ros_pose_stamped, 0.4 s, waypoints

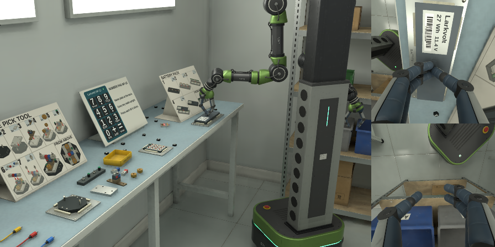R 30 -381 815, 0 0 -100, 67 74 0, 43, tips 0 -30 145, 12 29 147, -12 29 147. L 251 532 928, -2 -4 -100, 71 70 -5, 0, tips 0 6 144, 12 -8 146, -12 -8 146. Base. Camera -1946 1471 1632, 89 -33 -31, -34 -94 0
right_pose: {position: {x: 0.0297, y: -0.3814, z: 0.8153}, orientation: {x: 0.359, y: 0.933, z: -0.002, w: 0.001}}
right_gripper: {position: 0.0427}
right_thumb: {thumb_x: 0.0000, thumb_y: -0.0304, thumb_z: 0.1451}
right_index: {index_x: 0.0115, index_y: 0.0294, index_z: 0.1466}
right_middle: {middle_x: -0.0115, middle_y: 0.0294, middle_z: 0.1467}
left_pose: {position: {x: 0.2513, y: 0.5324, z: 0.9279}, orientation: {x: -0.385, y: -0.923, z: 0.024, w: 0.001}}
left_gripper: {position: 0.0000}
left_thumb: {thumb_x: 0.0000, thumb_y: 0.0056, thumb_z: 0.1436}
left_index: {index_x: 0.0115, index_y: -0.0083, index_z: 0.1459}
left_middle: {middle_x: -0.0115, middle_y: -0.0080, middle_z: 0.1463}
base: {forward: 0.0000, left: 0.0000, turn_left: 0.000}

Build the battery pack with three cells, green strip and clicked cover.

right_pose: {position: {x: 0.0293, y: -0.3821, z: 0.8150}, orientation: {x: 0.359, y: 0.933, z: -0.002, w: 0.000}}
right_gripper: {position: 0.0429}
right_thumb: {thumb_x: 0.0000, thumb_y: -0.0305, thumb_z: 0.1450}
right_index: {index_x: 0.0115, index_y: 0.0291, index_z: 0.1462}
right_middle: {middle_x: -0.0115, middle_y: 0.0291, middle_z: 0.1462}
left_pose: {position: {x: 0.2506, y: 0.5307, z: 0.9147}, orientation: {x: -0.386, y: -0.922, z: 0.025, w: 0.001}}
left_gripper: {position: 0.0004}
left_thumb: {thumb_x: 0.0000, thumb_y: -0.0014, thumb_z: 0.1402}
left_index: {index_x: 0.0115, index_y: -0.0014, index_z: 0.1431}
left_middle: {middle_x: -0.0115, middle_y: -0.0012, middle_z: 0.1437}
